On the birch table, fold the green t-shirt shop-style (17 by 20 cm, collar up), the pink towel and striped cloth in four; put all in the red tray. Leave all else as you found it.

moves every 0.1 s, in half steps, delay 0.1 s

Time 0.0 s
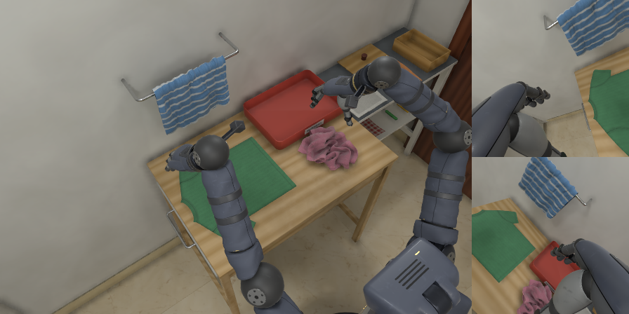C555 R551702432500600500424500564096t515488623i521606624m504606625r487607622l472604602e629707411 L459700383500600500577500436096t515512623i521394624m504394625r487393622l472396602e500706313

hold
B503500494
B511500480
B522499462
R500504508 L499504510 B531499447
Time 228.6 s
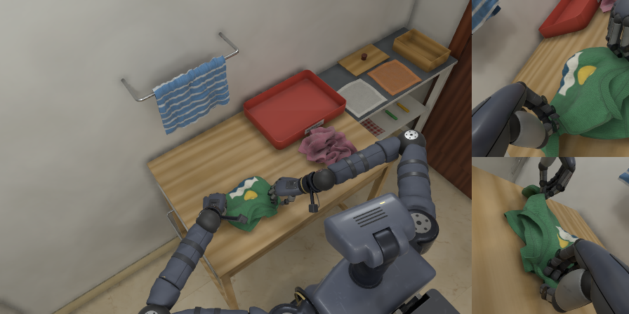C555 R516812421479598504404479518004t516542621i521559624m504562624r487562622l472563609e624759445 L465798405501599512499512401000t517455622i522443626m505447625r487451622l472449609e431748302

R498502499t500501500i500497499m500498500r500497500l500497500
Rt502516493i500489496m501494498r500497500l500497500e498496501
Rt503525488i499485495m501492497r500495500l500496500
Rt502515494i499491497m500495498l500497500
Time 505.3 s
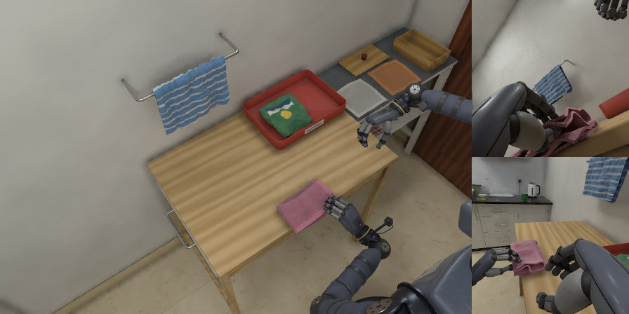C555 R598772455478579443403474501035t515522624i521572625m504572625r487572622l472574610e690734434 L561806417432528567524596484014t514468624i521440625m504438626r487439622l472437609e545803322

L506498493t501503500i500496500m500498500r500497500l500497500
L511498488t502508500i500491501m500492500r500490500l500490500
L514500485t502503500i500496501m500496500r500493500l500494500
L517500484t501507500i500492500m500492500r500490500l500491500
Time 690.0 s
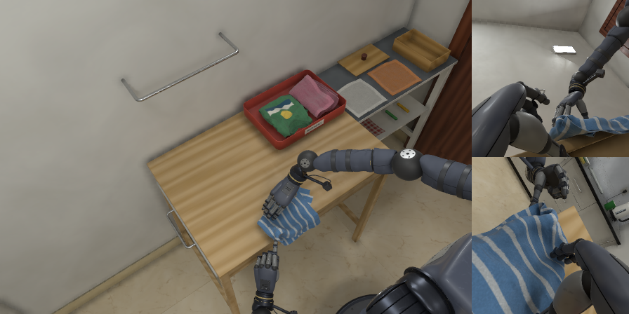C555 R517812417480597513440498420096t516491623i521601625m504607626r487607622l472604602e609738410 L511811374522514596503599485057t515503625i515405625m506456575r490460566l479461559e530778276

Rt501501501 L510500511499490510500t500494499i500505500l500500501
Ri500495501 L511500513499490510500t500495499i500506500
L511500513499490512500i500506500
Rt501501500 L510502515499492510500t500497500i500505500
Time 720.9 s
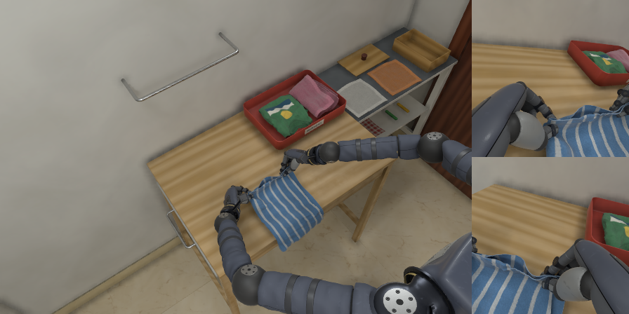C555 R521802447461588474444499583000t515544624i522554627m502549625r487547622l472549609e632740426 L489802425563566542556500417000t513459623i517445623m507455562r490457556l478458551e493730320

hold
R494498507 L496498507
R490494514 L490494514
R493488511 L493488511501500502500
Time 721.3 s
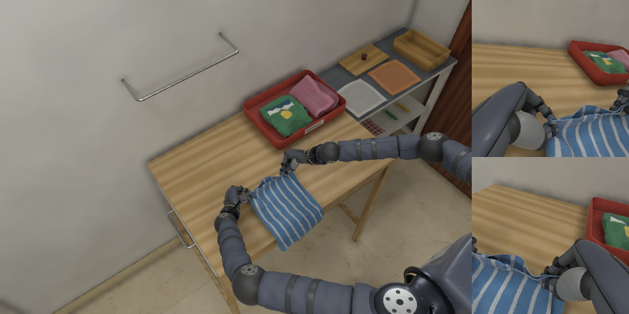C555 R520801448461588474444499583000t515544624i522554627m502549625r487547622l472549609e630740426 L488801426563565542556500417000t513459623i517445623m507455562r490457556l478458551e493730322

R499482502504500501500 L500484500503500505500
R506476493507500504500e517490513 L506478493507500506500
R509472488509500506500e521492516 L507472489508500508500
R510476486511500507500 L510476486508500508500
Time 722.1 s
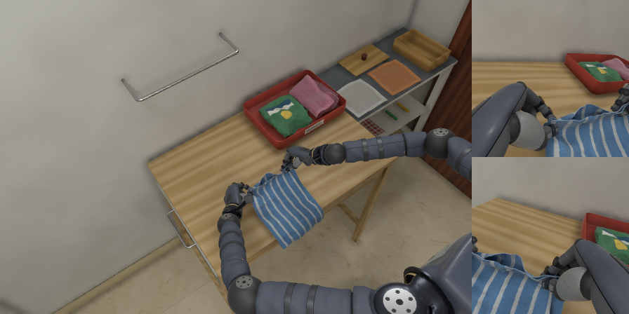C555 R523794445455588484444486582000t515544624i522554627m502549625r487547622l472549609e639740429 L490794423556567549556514418000t513459623i517445623m507455562r490457556l478458551e490730309

R518488472512500509500 L519488474512500509500
R520490472514500510500 L520490472512500509500
R520494470513500512500e532526496 L520492472513500512500
R522496471513500512500 L520494470515500512500
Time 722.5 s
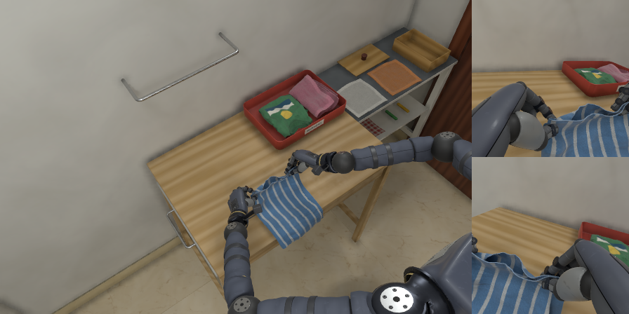C555 R527791438448585494446473580000t515544624i522554627m502549625r487547622l472549609e646746428 L494791416550566556554527420000t513459623i517445623m507455562r490457556l478458551e491735298

R522494471515498512500 L522494471515500512500
R522496471517498513500 L523494469517498513500
R523498469517498515500 L525496469517498515500
R525500469517500515500 L523498469517498515500
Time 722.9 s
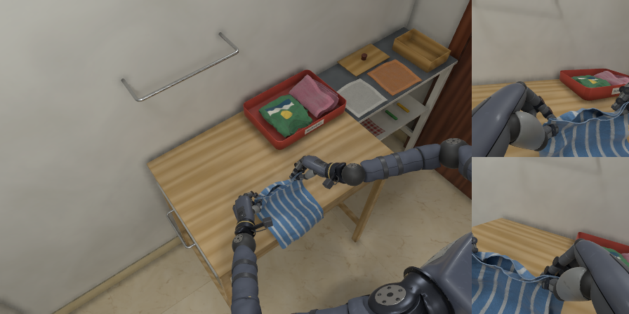C555 R531790432440580503449458575000t514544624i522554627m502549625r487547622l472549609e652753426 L499790410543564564551541425000t513459623i517445624m507455562r490457556l478458551e497746286

R523502469519500515500e530536481 L522498471519500515500
R523504469519500515500 L522502471519500515500
R522508471519500515500 L520506470519498515500
R520510470519498515500 L522510471519498515500
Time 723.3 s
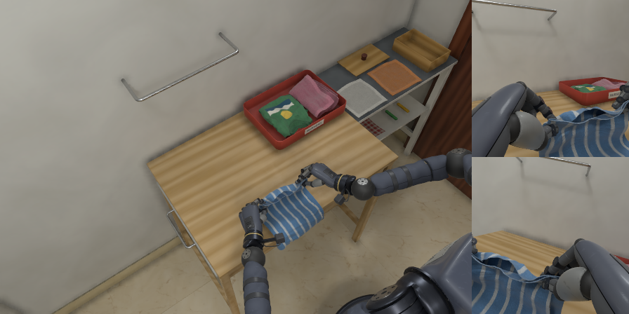C555 R535790427433573512453445569000t514544624i522553627m502549625r487547622l472549609e659761421 L502790405536560571546555430000t513459623i517445624m507455562r490457556l478458551e507758276

R520512470519498515500 L522514471519498513500
R520514472519498515500 L520514472519498513500
R519516474519500513500 L517514474519498515500i508535478
R517516475519500513500e513524474 L517516475519498515500
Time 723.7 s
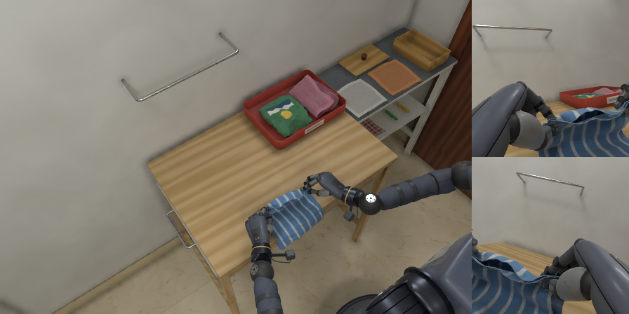C555 R539793421425563521459431560000t514544624i522553627m502549625r487547622l472549609e663769414 L506793399529553580541568440000t513459623i517445624m507455562r490457556l478458551e520769271

R517516475517500513500e510520478 L519516476517498513500
R516518477517500513500e508518479 L516518477517498513500i508535478
R514520477517500513500 L514520479517500513500
R513520481515500512500 L513520483516500510500
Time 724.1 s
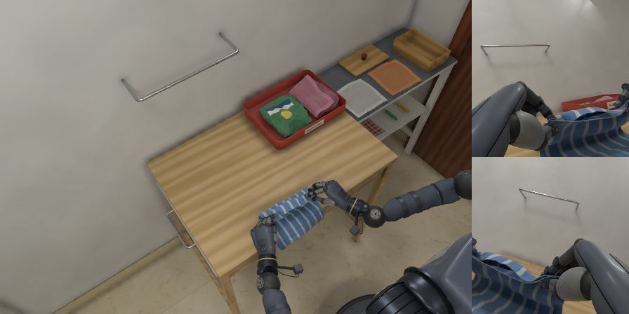C555 R543796416420553529466421550000t514544624i522553627m502549625r487547622l472549609e665773410 L509796394523545586534579450000t513459623i516445624m507455562r490457556l478458551e532776269

R513520483516500510500 L512518485516500510500
R510520484516500510500 L512520485514500510500
R510520484514500510500 L512520485512500509500
R510518486512500509500 L510518486512500509500
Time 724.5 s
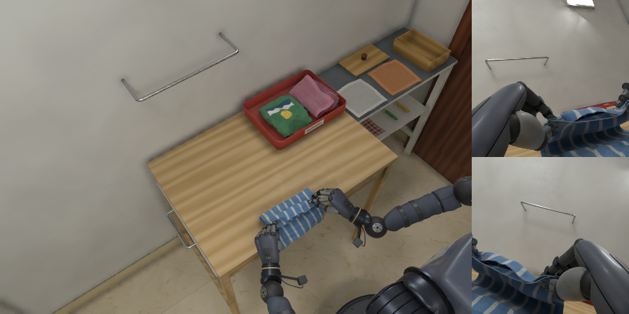C555 R545800413416543535472413541000t514544624i522553627m502549625r487547622l472549609e665775406 L512800390520537591528587459000t513458623i516445624m507455562r490457556l478458551e539780270

R507516487511500507500 L509516488512500509500
R507516489511500507500 L507516489511500507500
R509518490511500507500 L509516490511500507500
R506516491509500506500 L506514491509500506500
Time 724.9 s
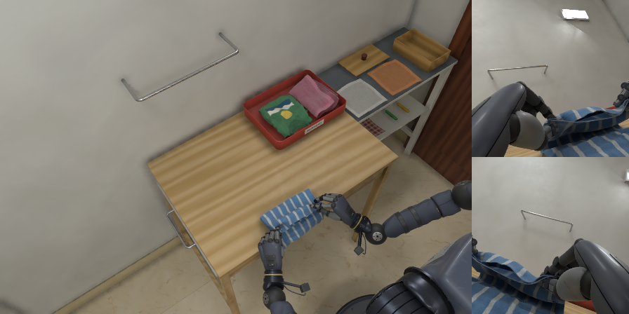C555 R547803410414535538477408533000t514544624i522553626m502549625r487547622l472549609e663777404 L514803388517530594523591466000t513458623i516444624m507455562r490457556l478458551e543783272

R504514491509500506500 L506514493509500506500
R504512493507500506500 L504512493507500504500
R506514493507500504500 L504512493507500504500
R506512493507500504500 L504512493507500506500
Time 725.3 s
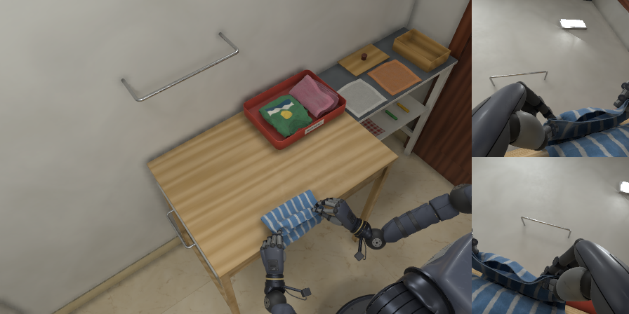C555 R548806409413529540481406528000t514544624i522553626m502549625r487547622l472549609e662778402 L515806386516525595519594472000t513458623i516444624m507455562r490457556l478458551e545784274

R504512493507500506500 L505512495507500506500
L503508497
hold
hold
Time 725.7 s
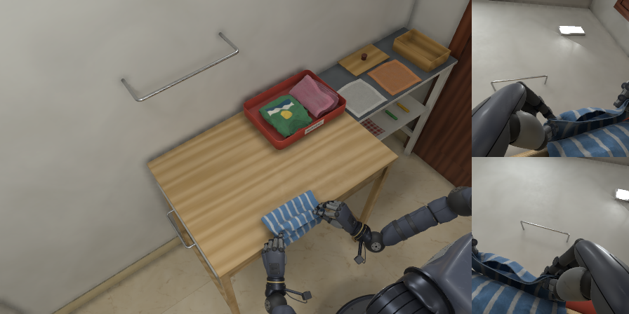C555 R548808407412525540484404524000t514544624i522553626m502549625r487547622l472549609e660779401 L515808385515522596516596476000t513458623i516444624m507455562r490457556l478458551e545785276

R502500501
hold
hold
R497494503497500497500 L499494504497500497500
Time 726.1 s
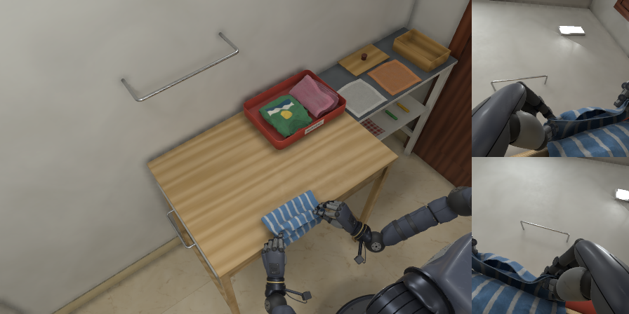C555 R548808407412525540484404525000t514544624i522553626m502549625r487547622l472549609e660779401 L515808385515522596516596475000t513458623i516444624m507455562r490457556l478458551e545785276

R496488507495500495500 L496488507493500494500
R495484511493500494500 L493484511491500494500
R493484513491500494500 L493484511491500496500
R492482514489500493500 L493484511491500496500
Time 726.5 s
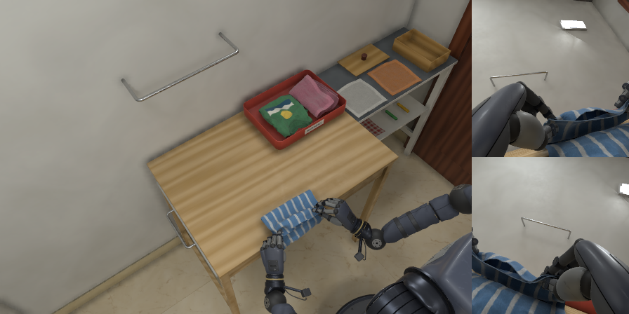C555 R547805410413532539479407530000t514544624i522553626m502549625r487547622l472549609e662778403 L514805388516528595520593469000t513458623i516444624m507455562r490457556l478458551e543783273

R493482513489500493500 L493484513489500493500
R492482514489500493500 L490480514488500491500
R490480516487500493500 L490480516488500491500
R487480517486500490500 L489480518486500490500
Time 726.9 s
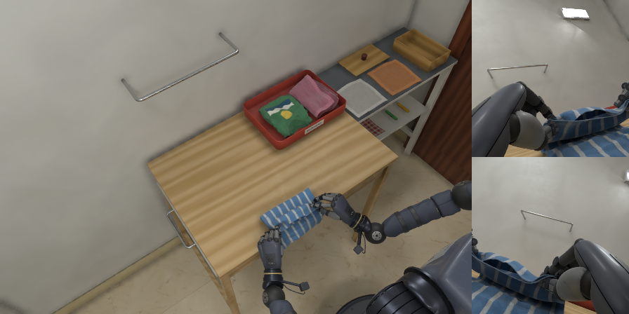C555 R545802412415539536475411537000t514544624i522553626m502549625r487547622l472549609e664776405 L513802390518534592525589462000t513458623i516444624m507455562r490457556l478458551e540781271

R487478519484500490500 L487478519484500490500
R486476521483500487500 L484476521485500488500
R486474523483500487500 L484476523483500487500
R483474525483502487500 L483476525481502485500
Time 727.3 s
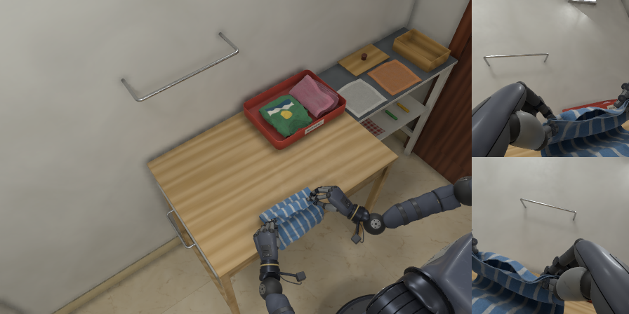C555 R542797417419550530467418548000t514544624i522553627m502549625r487547622l472549609e665774408 L510797395522543588533581452000t513458623i516445624m507455562r490457556l478458551e532777271

R481476526481502485500e490480524 L481476526481502485500
R478478527479502484500e484474529 L480478530481502485500t508462477
R480484530477502484500 L480484530480502482500
R479490532477500484500 L477490531478502482500
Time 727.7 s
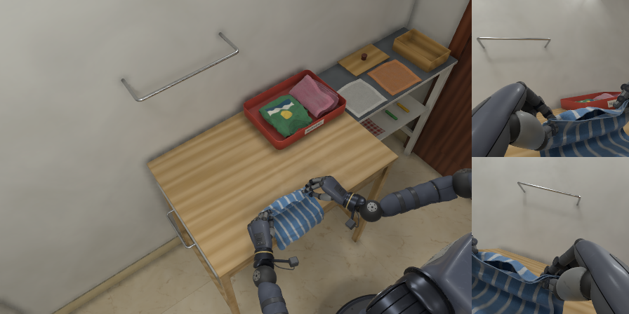C555 R538793422426563523460430560000t514544624i522553627m502549625r487547622l472549609e662769413 L506793401529552580541569441000t513459623i516445624m507455562r490457556l478458551e519769273

R477494531478500482500 L477496531477502484500
R477498533478502482500 L477498533477502484500
R477498533476502481500 L477498533478502482500
R479498534476500481500 L475496533478502482500
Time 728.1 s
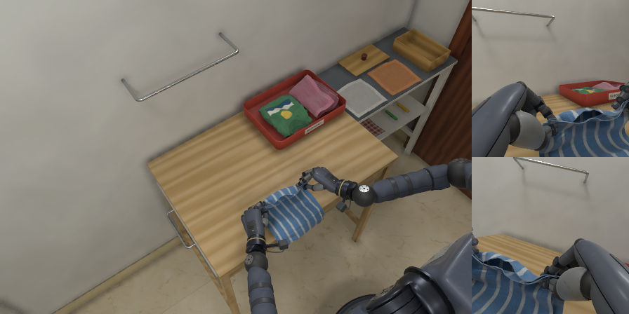C555 R534793429434575512453447570000t514544624i522554627m502549625r487547622l472549609e657762419 L501793407538560571548553430000t513459623i516445624m507455562r490457556l478458551e505758281

R477498531477500484500e467452533 L477498531477502484500
R477500533479502484500 L477498531477500484500
R479498534479502484500 L477500531479500484500
R479502532479500484500 L478504529481502485500
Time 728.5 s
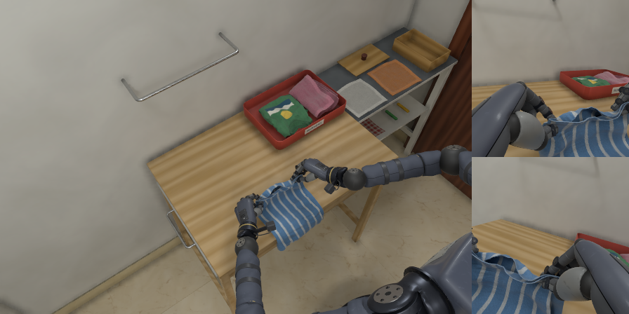C555 R529793436443583500448464578000t514545624i522554627m502549625r487547622l472549609e650753425 L497793414546565561553535423000t513459623i516445624m507455562r490457556l478458551e495743292

R480506530481500487500 L480508528483502485500
R480512528483500487500 L481514526483500485500
R483516526485500488500 L483516525485500486500
R483516525486500490500 L483516525487502488500
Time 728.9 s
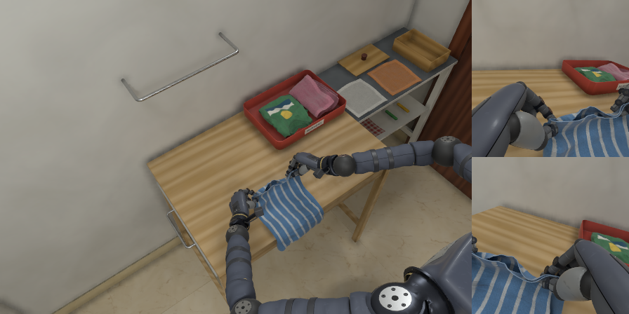C555 R525795441451587488445480581000t514545624i522554627m502549625r487547622l472549609e642746428 L493796419553566553556520419000t513459623i517446624m507455562r490457556l478458551e491734304

R483516525486500490500 L483518525488502491500
R483514525488500491500e465474499 L484516523487500493500
R486514523489500493500e465474499 L486514523489500493500
R486516521489500493500e466480495 L486514523489500493500
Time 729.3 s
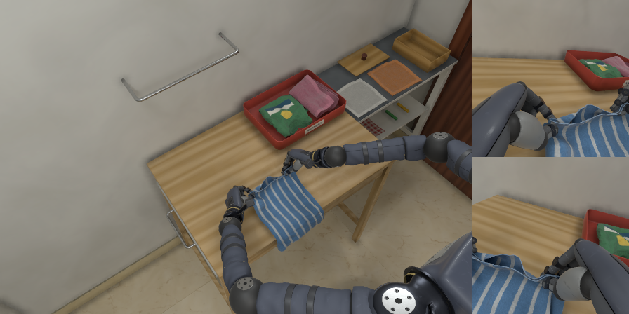C555 R522799447457588479444492582000t514545624i522554627m502549625r487547622l472549609e635741427 L489799425559566546556508417000t512459623i517446623m507455562r490457556l478458551e492731315

R486514521491500494500 L486514521489500493500
R486512521491500494500 L486514521491500496500
R486510521493500494500 L487512519493500496500
R491506512495500497500 L493508513
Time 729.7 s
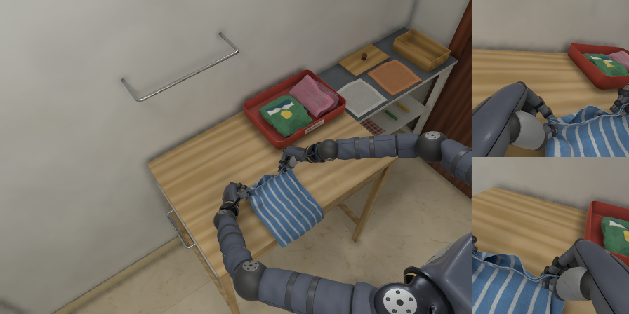C555 R519802451461588474443499582000t514545624i522554627m502549625r487547622l472549609e628739425 L486802428561567542556501417000t512459623i517446623m507455562r490457556l478458551e494730325

L497502503
hold
hold
hold
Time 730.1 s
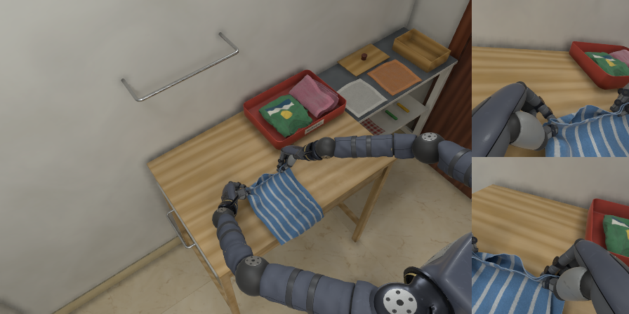C555 R519802451461588473443500582000t514545624i522554627m502549625r487547622l472549609e627739425 L486802429561567542556501417000t512459623i517446623m507455562r490457556l478458551e495730326

L500500500498500499500
hold
hold
R497498503 L499498504
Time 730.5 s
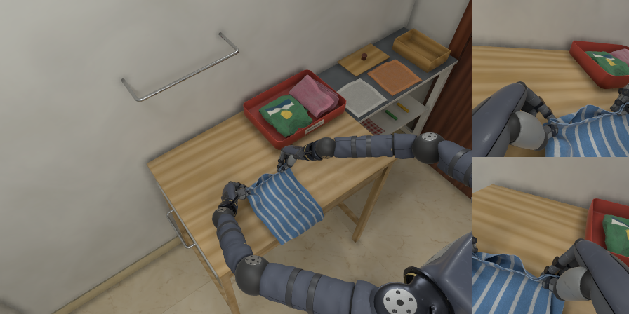C555 R519802451461588473443500582000t514545624i522554627m502549625r487547622l472549609e627739425 L486802429562567541556500417000t512459623i517446623m507455562r490457556l478458551e495730326

R494498507 L496498507
R494498509 L496498507
R494498507 L498498501
R499488502504502501500 L503488497503500503500
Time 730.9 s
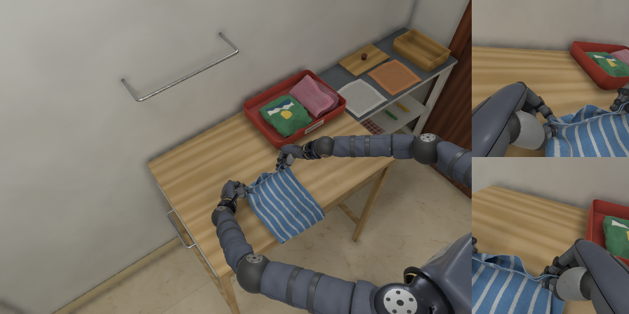C555 R518802453461588474444500583000t514545624i522554627m502549625r487547622l472549609e625738424 L485802430561567542556500417000t512459623i517446623m507455562r490457556l478458551e495730327

R504478493507502504500 L506476493507500504500
R509472490507500504500 L507472489509500504500
R509472488507500506500 L507474487507500506500
R509478488507500506500e525492515 L510480486507500506500
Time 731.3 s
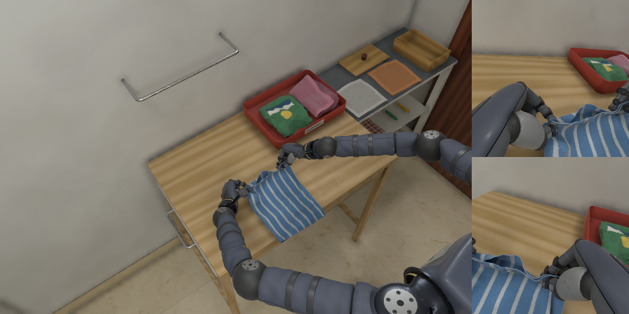C555 R519796451457588479444493583000t514545624i522554627m502549625r487547622l472549609e630737427 L487796428559567545556507417000t512459623i517446623m507455562r490457556l478458551e493728321

R510484484509500506500 L510480486509500506500
R513484481511500507500 L513486483511500507500
R516486477511500507500 L514484479511500507500
R519486474511498507500 L517486474510500509500
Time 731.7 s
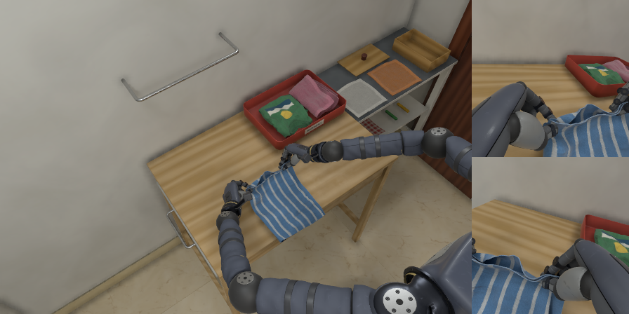C555 R522793447453587486445484582000t514545624i522554627m502549625r487547622l472549609e636738429 L489793424555567550556516418000t512459623i517446624m507455562r490457556l478458551e491729313

R520490470512498509500 L520488472512500509500
R522492471514500510500 L522492471513500512500
R521494468513500512500 L522492471513500512500
R521494468515500512500e535532495 L520494470515500512500
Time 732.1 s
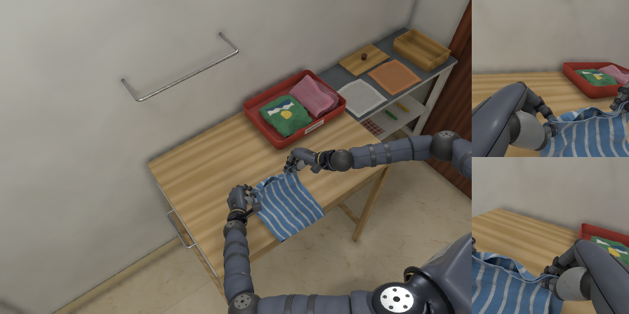C555 R525791441448585493446473580000t514545624i522554627m502549625r487547622l472549609e644745429 L493791419550566556554526420000t512459623i517446624m507455562r490457556l478458551e491735301

R523496469515500512500e533534492 L523494469517500513500
R523496467517500515500e534538488 L523496467517500515500
R525498467519498515500 L523496467517498515500
R524500465519498515500 L523498469519498515500
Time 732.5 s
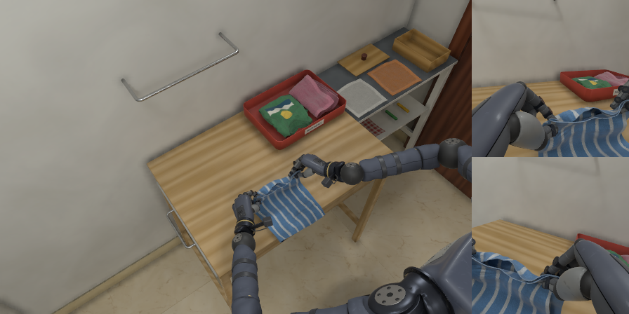C555 R530790435440580503449458575000t514545624i522554627m502549625r487547622l472549609e651752426 L497790412543564564551541424000t513459623i517446624m507455562r490457556l478458551e496746289

R523502467519500515500 L523500469521498516500
R523506467519500515500 L523504467521498516500
R523510467521498516500 L523508467521498516500
R523512469521498516500e529540468 L523512469521498516500
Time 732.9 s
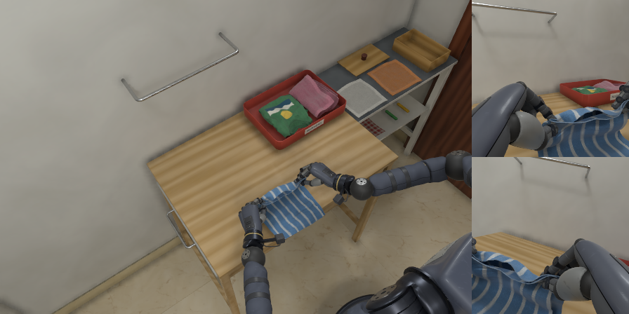C555 R534791428431571514454443568000t514545624i522554627m502549625r487547622l472549609e658762420 L502791406535559573546558432000t512459623i517446624m507455562r490457556l478458551e507759278

R522516471521500516500e525536467 L520514470521498516500
R520518470520500518500e521534466 L520516470521498516500e570556477
R520520470521498516500 L520518472519498515500e571552481
R520518472521498516500 L519520474519498515500e566546486
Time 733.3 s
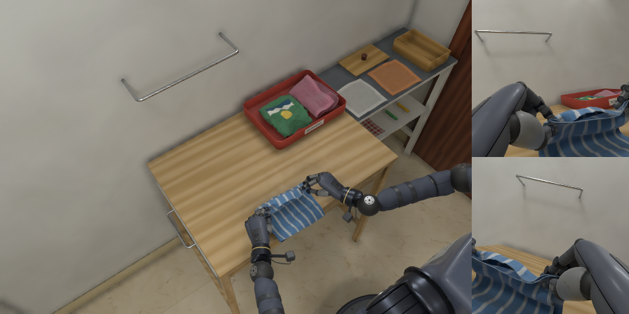C555 R539794422424560523461428558000t514545624i522553627m502549625r487547622l472549609e662769414 L506794400527551582539572442000t513459623i517446624m507455562r490457556l478458551e521771272

R519518476519500513500 L519518476519500515500e558538492
R517522475519500513500 L517520475519500513500e553532495
R514522477519500513500 L516522477517498513500
R514522479517500513500 L516522479516498510500
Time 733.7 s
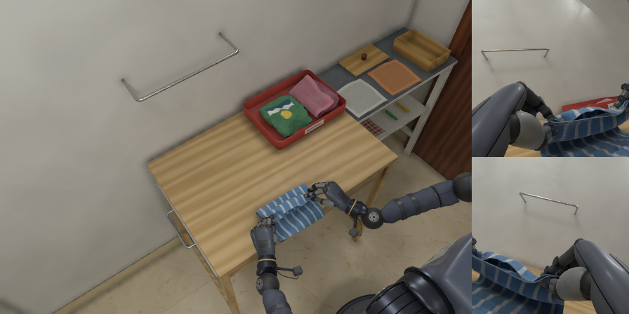C555 R542799416418547532469416545000t514545624i522553627m502549625r487547622l472549609e664774409 L510798394520541589531584455000t513459623i517445624m507455562r490457556l478458551e533778271

R513520481516500510500 L513520483516500510500
R513520483514500510500 L512520485514500510500
R513520483512500509500 L512520485514500510500
R510516486512500509500 L510518486512500509500
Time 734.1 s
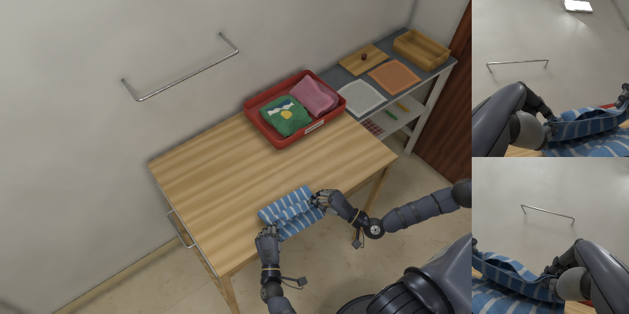C555 R545802413415539536475411537000t514545624i522553627m502549625r487547622l472549609e664776405 L512802391518534592525589463000t513459623i516445624m507455562r490457556l478458551e540782272

R510516486513500507500 L509516488511500507500
R509516488511500507500 L509514488511500507500
R507516487509500506500 L509514488511500507500
R507514489509500506500 L507514489509500506500
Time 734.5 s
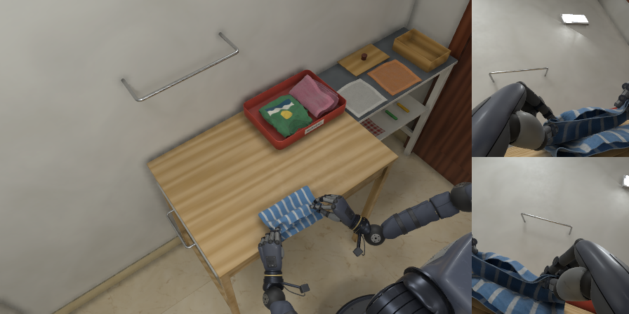C555 R547805410413531539480407529000t514544624i522553627m502549625r487547622l472549609e662778403 L514805388516526595520594471000t513459623i516445624m507455562r490457556l478458551e543784274

R506512491509500506500 L504514493507500506500
R506512493507500506500 L504512493507500506500
R504512493507500504500 L506510493507500504500
R503508495 L503506495
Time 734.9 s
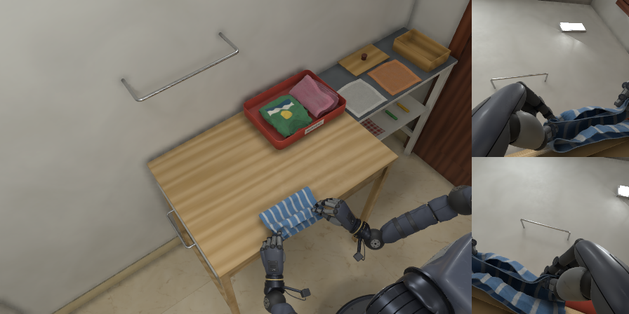C555 R547807409412526540483405525000t514544624i522553627m502549625r487547622l472549609e660779401 L515807387515522596517595475000t513459623i516445624m507455562r490457556l478458551e545785276

hold
L500500500
hold
Lt508462477
L500500500501500502500t507470485i506527486m500500502r500501502l500500501
L500498500t504490496i502510496m500501507r500502506l500501503
Lt503505501i500497501m500501510l501503506
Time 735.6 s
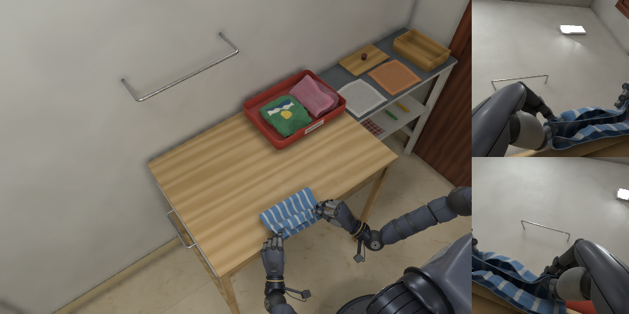C555 R548808409412526540483404524000t514544624i522553627m502549625r487547622l472549609e660779401 L515808386515521597516596476000t513459623i516445624m507455563r490458557l478458552e545785277

L498498499t503509501i499493501r500501508l501502507
L498498499502500501500t503510501i498491502m500500505
L500496500t501508501r500501503
L502496501502500501500m500500502r500500501
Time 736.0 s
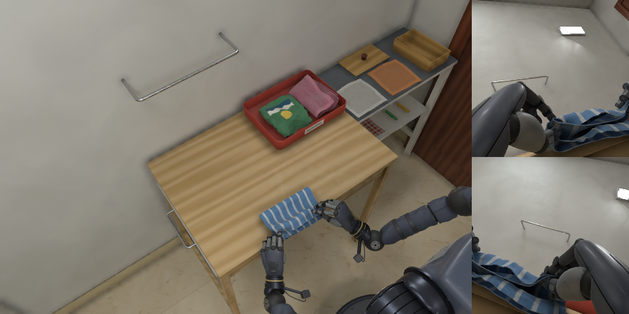C555 R548808409412526540483404524000t514544624i522553627m502549625r487547622l472549609e660779401 L514807387515521597516596477006t516468624i515438625m507456573r490459565l479461559e545785277

L500496500t499503500i500497500
L500496500501500502500
L500496500i500497500
L500498500t500501500
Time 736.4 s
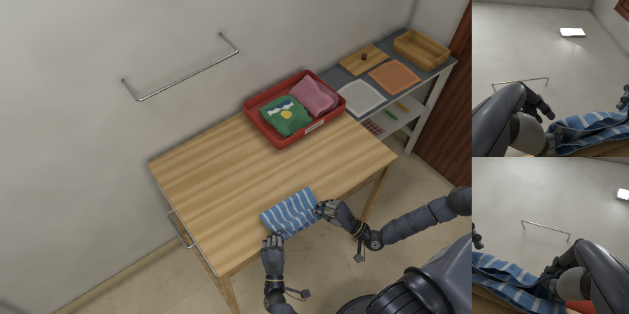C555 R548808409412526540483404524000t514544624i522553627m502549625r487547622l472549609e660779401 L515806387515520597515596478011t515472624i515435626m507456575r490460566l479461559e545785277

L498498499502500501500t500501500
L495498497
L491500496t500501500i500499500
L487500493502500501500t500501500
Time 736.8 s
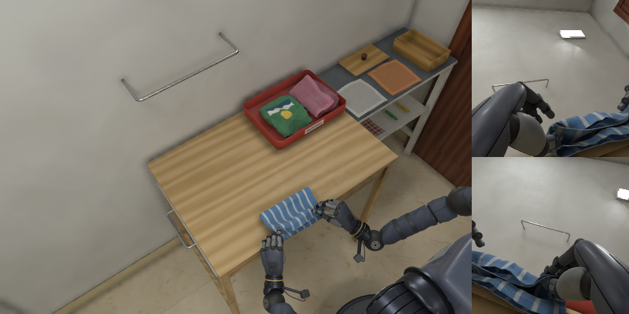C555 R548808409412526540483404524000t514544624i522553626m502549625r487547622l472549609e660779401 L514806386515519597514597479012t515472624i515434626m507456575r490460566l479461559e545785277

L486500490t500502500i500499500
L487500488501502502500t500501500
L487500488t500502500i500498500
L485500488502500501500
